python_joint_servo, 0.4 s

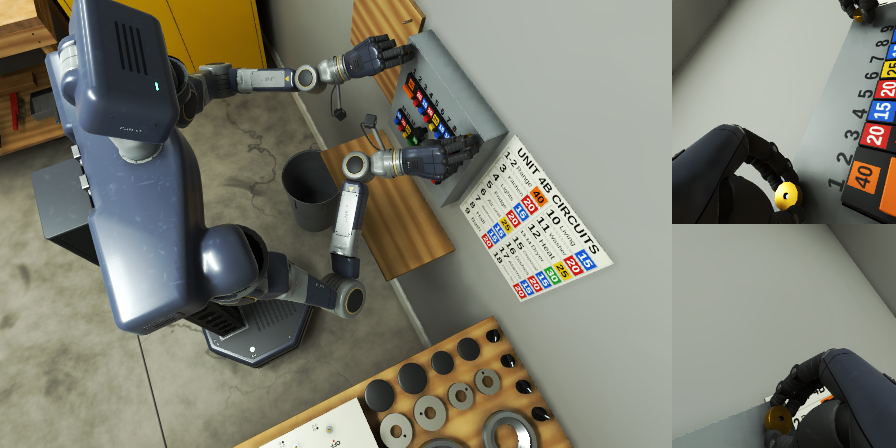R joints 19 42 -60 96 -70 -76 125, 617 -152 1332, 100 -3 1, -3 -75 66, 18, tips 15 31 124, 24 64 125, 6 64 125, -10 42 56, -22 42 52. L joints 51 53 -77 102 -75 -16 78, 624 117 1331, 100 -3 -1, 1 63 -78, 18, tips 16 -31 124, 24 -63 126, 6 -65 125, -10 -42 56, -22 -42 51. Torso joints 717. Base. Camera 141 -443 1989, 20 34 -92, 90 -44 3
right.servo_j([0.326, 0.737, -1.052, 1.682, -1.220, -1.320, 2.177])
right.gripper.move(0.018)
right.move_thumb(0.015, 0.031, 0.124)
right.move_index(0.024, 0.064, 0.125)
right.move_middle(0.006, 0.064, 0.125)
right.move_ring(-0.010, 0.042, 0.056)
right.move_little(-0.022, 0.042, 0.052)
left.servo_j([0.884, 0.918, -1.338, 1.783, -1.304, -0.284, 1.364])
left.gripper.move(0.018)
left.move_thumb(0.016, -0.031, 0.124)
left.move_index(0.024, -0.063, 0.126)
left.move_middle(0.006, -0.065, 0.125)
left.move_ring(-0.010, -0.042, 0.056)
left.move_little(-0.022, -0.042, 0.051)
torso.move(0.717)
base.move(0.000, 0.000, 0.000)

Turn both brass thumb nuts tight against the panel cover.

right.servo_j([-0.048, 0.864, -0.646, 1.652, -0.890, -1.686, 2.562])
right.gripper.move(0.003)
right.move_thumb(0.018, 0.055, 0.115)
right.move_index(0.021, 0.049, 0.120)
right.move_middle(0.005, 0.051, 0.119)
right.move_ring(-0.011, 0.042, 0.056)
right.move_little(-0.021, 0.041, 0.052)
left.servo_j([0.992, 1.436, -1.558, 1.811, -0.873, -0.229, 1.005])
left.gripper.move(0.003)
left.move_thumb(0.017, -0.052, 0.117)
left.move_index(0.022, -0.051, 0.122)
left.move_middle(0.006, -0.056, 0.122)
